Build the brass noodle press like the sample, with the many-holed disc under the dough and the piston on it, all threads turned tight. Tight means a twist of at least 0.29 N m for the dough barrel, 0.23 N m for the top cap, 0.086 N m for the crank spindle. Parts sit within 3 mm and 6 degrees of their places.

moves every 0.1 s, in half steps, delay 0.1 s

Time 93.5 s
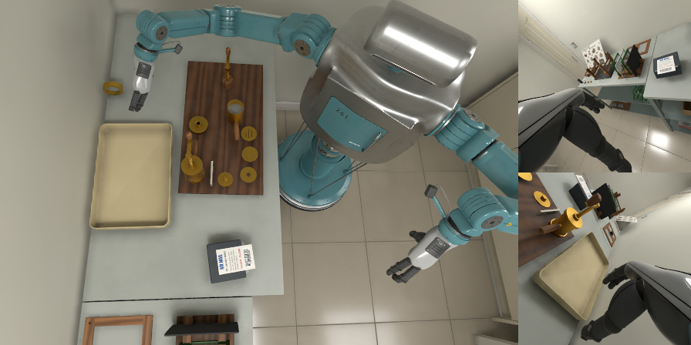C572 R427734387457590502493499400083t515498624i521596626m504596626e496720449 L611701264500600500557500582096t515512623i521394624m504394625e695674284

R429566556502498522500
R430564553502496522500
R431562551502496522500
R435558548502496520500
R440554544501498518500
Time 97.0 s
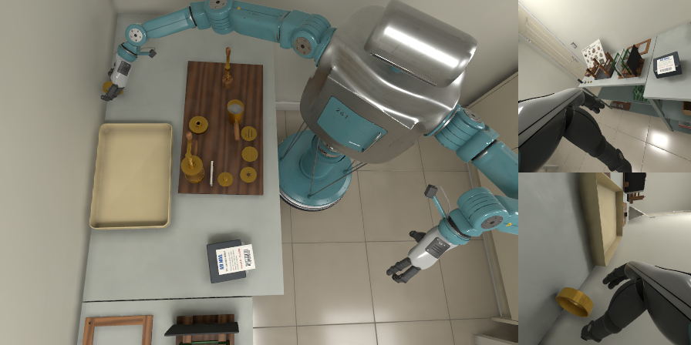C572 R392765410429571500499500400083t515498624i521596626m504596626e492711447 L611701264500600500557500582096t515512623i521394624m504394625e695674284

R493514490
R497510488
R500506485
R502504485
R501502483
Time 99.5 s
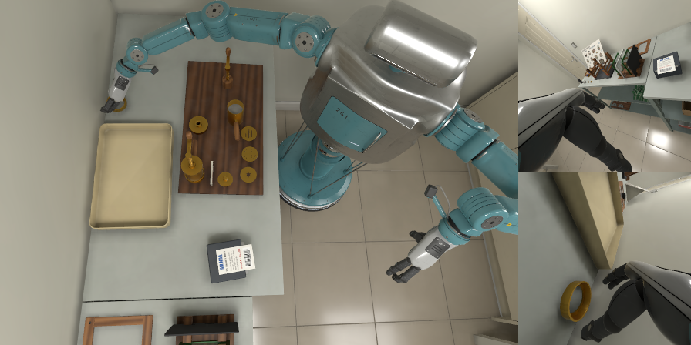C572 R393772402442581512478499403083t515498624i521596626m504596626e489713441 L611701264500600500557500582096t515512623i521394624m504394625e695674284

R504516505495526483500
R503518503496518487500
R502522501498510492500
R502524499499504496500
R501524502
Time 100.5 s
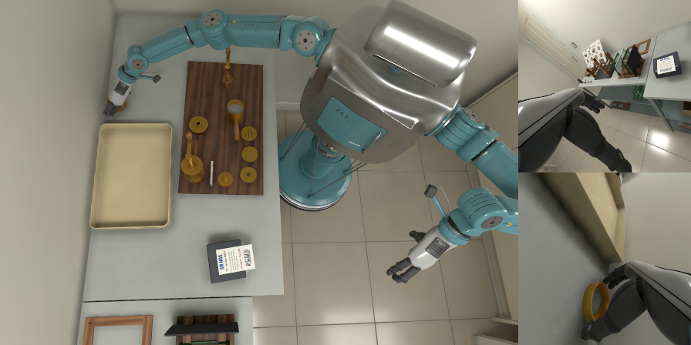C572 R395781403455588518462500408083t515498624i521596626m504596626e489716436 L611701264500600500557500582096t515512623i521394624m504394625e695674284

hold
hold
Rt500506500i500496500m500495500
Rt500512500i500491500m500489500
Rt500512500i500490500m500488500
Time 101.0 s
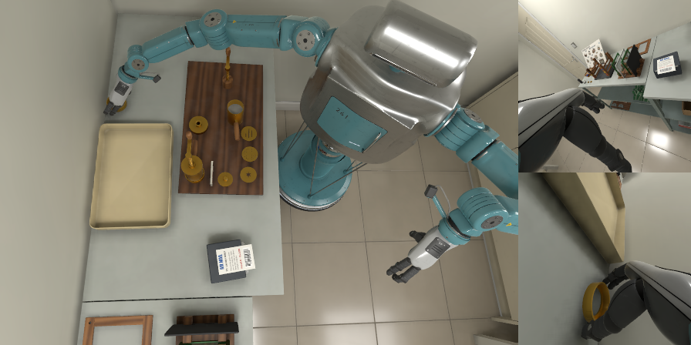C572 R395781403455587518462500408078t515501624i521594626m504593626e489716436 L611701264500600500557500582096t515512623i521394624m504394625e695674284

Rt500512500i500490500m500488500
Rt500498500i500490500m500499500
Rt500504500i499500500m500499499
Rt500514500i500497500m500497499
Rt501523499i500493500m500495499
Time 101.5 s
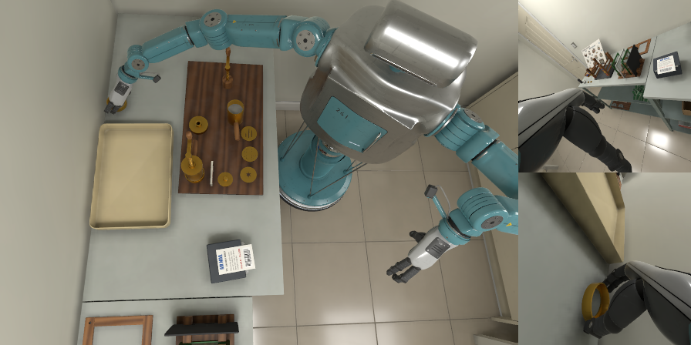C572 R395781403455587518462500408065t515506624i521586626m504585625e489716436 L611701264500600500557500582096t515512623i521394624m504394625e695674284

Rt501522498i500490499m500494499
R500496500i500489499m500492499
R502488499
R504476499i499488500m500491499
R508464498
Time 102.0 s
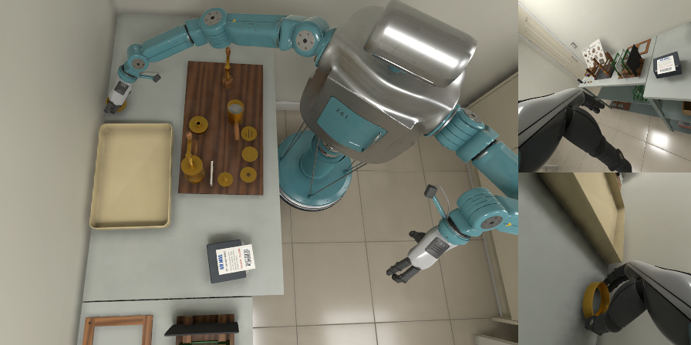C572 R395779403455588518462500408062t515509625i521587625m504586625e489715437 L611701264500600500557500582096t515512623i521394624m504394625e695674284

R515450496e501452539
R525436493e504436549
R534424488e505426548
R543420484
R549418482
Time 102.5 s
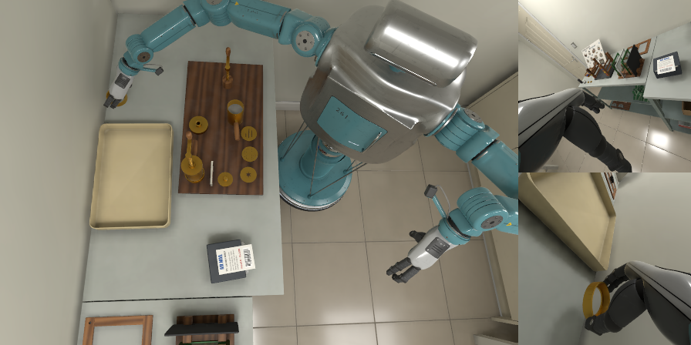C572 R401764401455587519462500408062t515509625i521587626m504586625e489702447 L611701264500600500557500582096t515512623i521394624m504394625e695674284

R552428479
R548438480
R539454483
R528470490
R515484494
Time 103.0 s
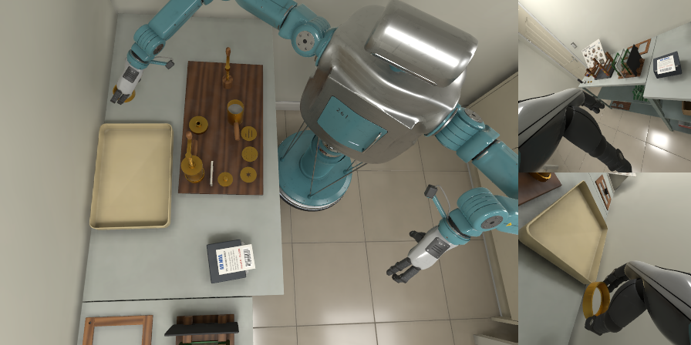C572 R413748397455587518462500408062t515509625i521587626m504586625e493685455 L611701264500600500557500582096t515512623i521394624m504394625e695674284

R506494498
hold
hold
hold
hold
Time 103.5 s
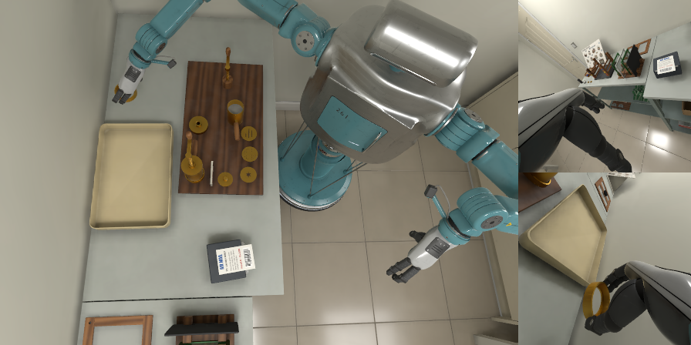C572 R414747396455587518462500408062t515509625i521587626m504586625e494683456 L611701264500600500557500582096t515512623i521394624m504394625e695674284

B500503495
Rt499519498 B500511482
B500522464
B501530449
B501535442
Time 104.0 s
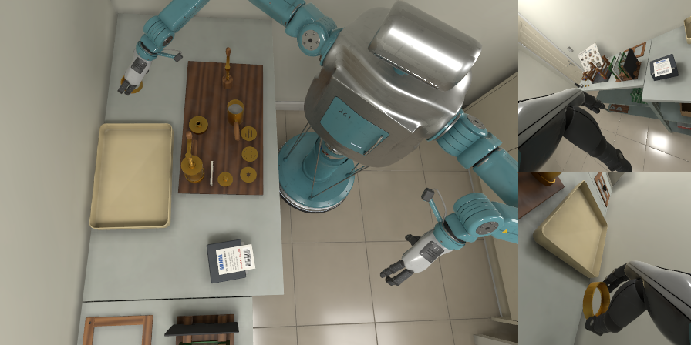C572 R420747408457588521455500411062t515509625i521587626m504586625e501683460 L606701261500600500563500578096t515512623i521394624m504394625e693674277

B501534442
B501529450
B501521464
B501510483
hold
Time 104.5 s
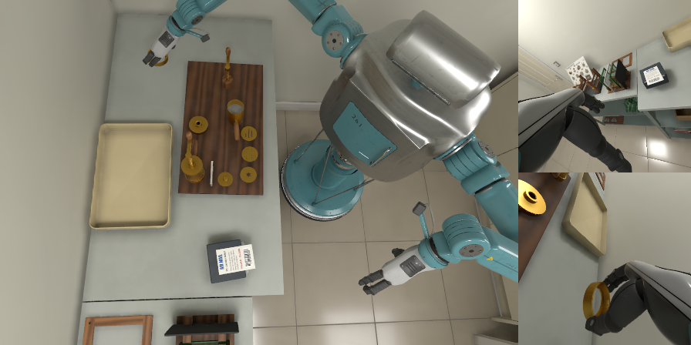C572 R437747432461587529440499420062t514509625i521587626m504586625e529683471 L595701256500600500575500566096t515512623i521394624m504394625e682674254

hold
hold
hold
hold
hold
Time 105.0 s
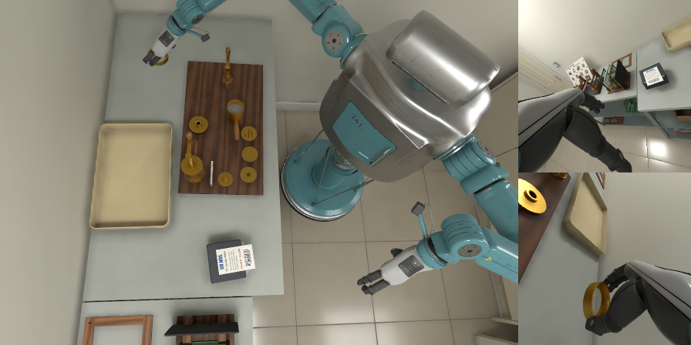C572 R437747433461587529440500420062t514509625i521587626m504586625e529683471 L594701256500600500576500566096t515512623i521394624m504394625e681674254

R503500497500508500500
R510500491500518500500
R516498483500528500500
R523500477502534499500
R529502471500538500500
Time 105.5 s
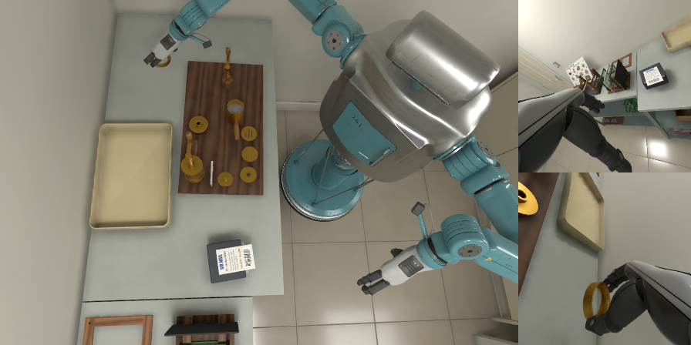C572 R439747431466588534429500430062t514509625i521587626m504586625e529683471 L594701256500600500576500565096t515512623i521394624m504394625e681674253

R535508469500540500500
R540514464500542500500
R543522461500542500500
R545530460500540500500
R545534460500540500500
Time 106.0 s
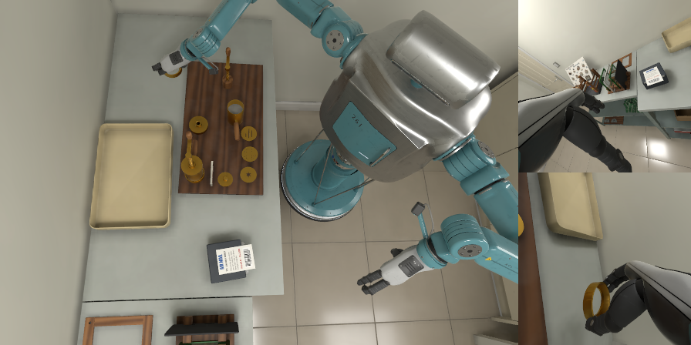C572 R450751422481588544409500460062t514509625i521587626m504586625e526691468 L594701256500600500576500565096t515512623i521394624m504394625e681674253

R545538460500540500500
R545542460500540500500
R542544463500540500500t501519498
R538544466502540499500
R532542472502540499500
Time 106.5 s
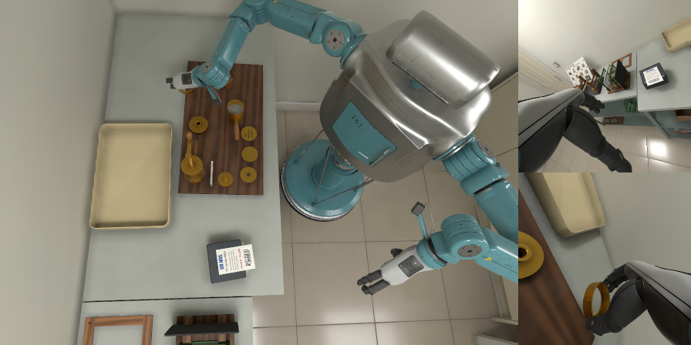C572 R462762413497588548400500495062t514509625i521587626m504586625e520709458 L594701256500600500576500565096t515512623i521394624m504394625e681674253

R527538478502538499500
R518532484500530500500
R511528488500522500500
R505520495500512500500
R501512498
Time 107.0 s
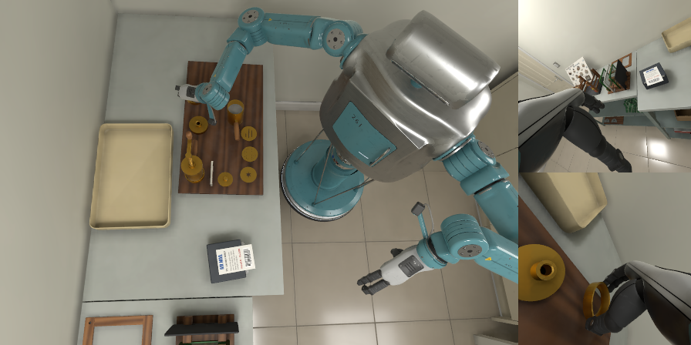C572 R467770408510588547402500521062t515509625i521587626m504586625e518722446 L594701256500600500576500565096t515512623i521394624m504394625e681674253

R500504500
hold
R500500500
hold
hold
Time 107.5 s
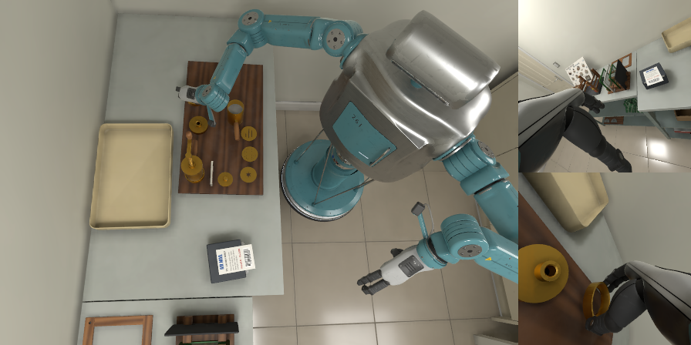C572 R467772408511588547403500522062t515509625i521587626m504586625e518723445 L594701256500600500576500565096t515512623i521394624m504394625e681674253

R508506498
R513512496
R510518497
R504520499
R500520500
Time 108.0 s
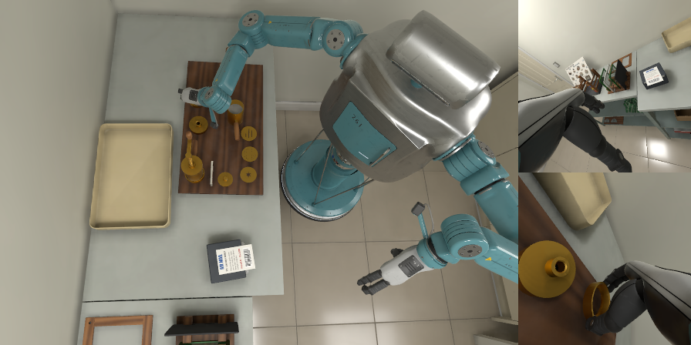C572 R469775407511588547403500522062t515509625i521587626m504586625e519724445 L594701256500600500576500565096t515512623i521394624m504394625e681674253

R499516498
R500512500
R500508500
R500504500
hold
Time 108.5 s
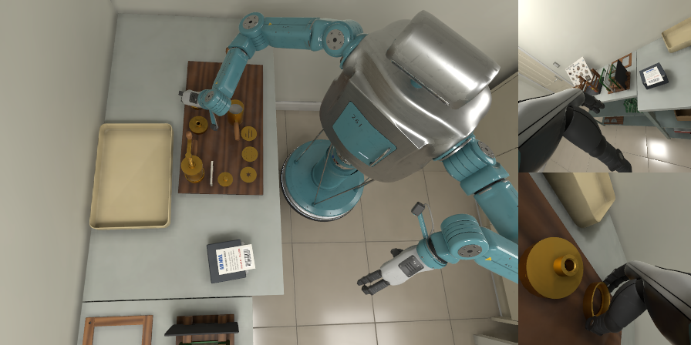C572 R469778407511588547403500522062t515509625i521587626m504586625e520725445 L594701256500600500576500565096t515512623i521394624m504394625e681674253

hold
R502500499500496500500t501510500i500494500m500496500
R502500499500492500500t501500500i501500500m500499500
Rt500499500i500501500m500501500
R500496500t500499500i500502500m500502500e497490503
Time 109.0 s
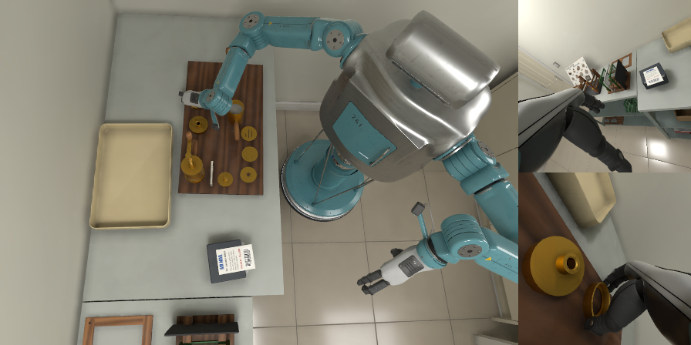C572 R469778407509588547402500520064t515508625i521587626m504587625e520725445 L594701256500600500576500565096t515512623i521394624m504394625e681674253

R500492500t499498500i500502500m500502500
R501484502496500501500t500497500i500502500m500503500
R501476502486498502500t500494500i500504500m500505500
R501468502476496503500t500495500i500503500
R503456497468492505500
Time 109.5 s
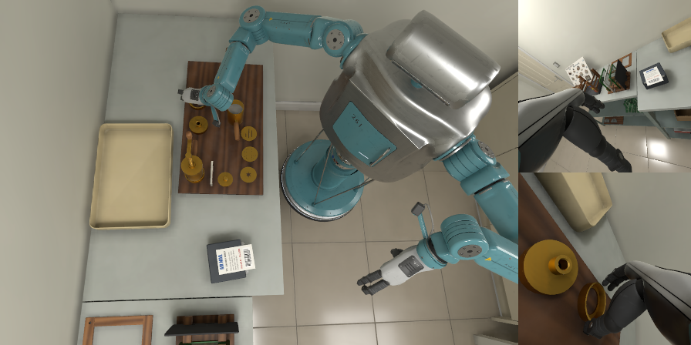C572 R469774407508591542402500518074t515503625i521592626m504592625e520722448 L594701255500600500576500565096t515512623i521394624m504394625e681674253

R507444490464488506500
R515434479464482504500
R519434465467480501500
R526458437479480500500
R530486408492482500500
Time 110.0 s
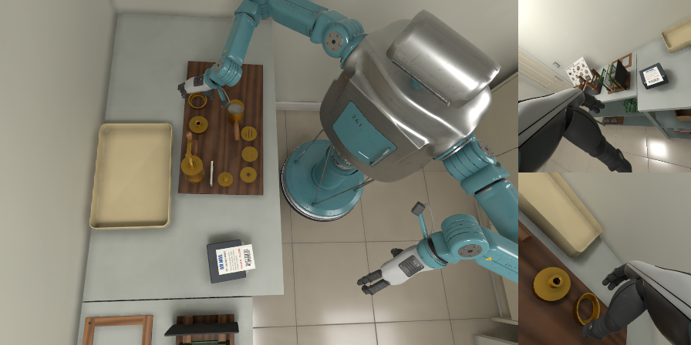C572 R472761402501599516400500506077t515501625i521592626m504593625e522707461 L594701256500600500576500565096t515512623i521394624m504394625e681674254

R536500394496478499500
R544502392496472499500
R556502399494470500500e485544442
R569502406494468500500
R581504421492468500500
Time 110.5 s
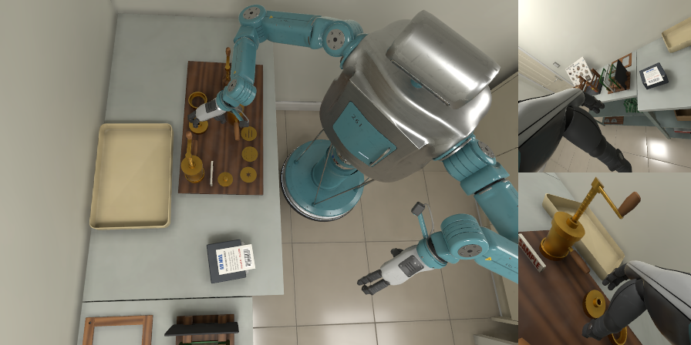C572 R484760374498600509402500481077t515501625i521592626m504593625e519720448 L594701256500600500576500565096t515512623i521394624m504394625e681674253

R593506432491468498500
R604514448491470496500
R607520459493470496500
R598532472493468496500
R583540478495468497500
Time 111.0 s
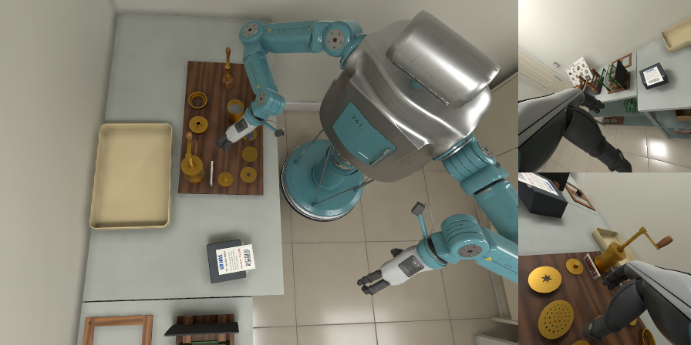C572 R509763359498600502411499455077t515501625i521592626m504593625e520729440 L594701256500600500576500565096t515512623i521394624m504394625e681674253

R554544487497474497500
R527538492498482499500
R508524500
hold
hold
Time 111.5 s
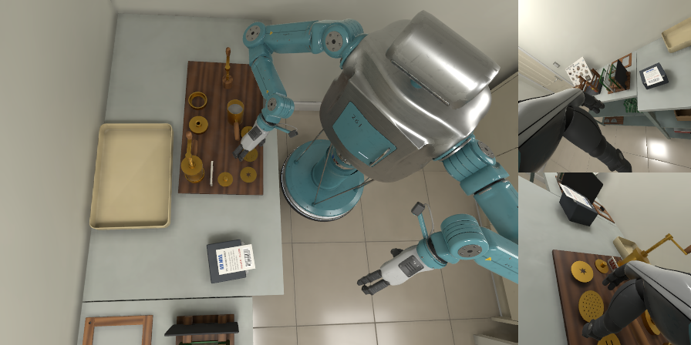C572 R519771356499600499420499440077t515501625i521592626m504593625e524733443 L594701256500600500576500565096t515512623i521394624m504394625e681674253

hold
hold
R499510498e498496501
R501520498500498500500t501507501i500497501m501498500
R502526499t500501500i500499500
